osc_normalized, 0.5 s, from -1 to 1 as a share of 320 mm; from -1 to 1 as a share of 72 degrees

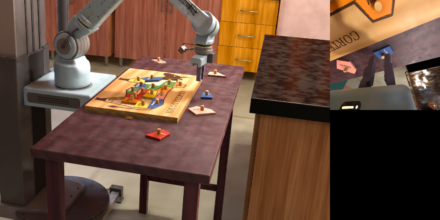R 608 -72 75, -1 0 -100, 18 98 0, 20. Base. Camera 846 -1803 575, -20 92 -35, 97 23 5

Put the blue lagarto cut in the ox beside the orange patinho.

[0.080, -0.024, -0.066, -0.001, 0.006, -0.050, 0.44, 0.000, 0.000, 0.000]
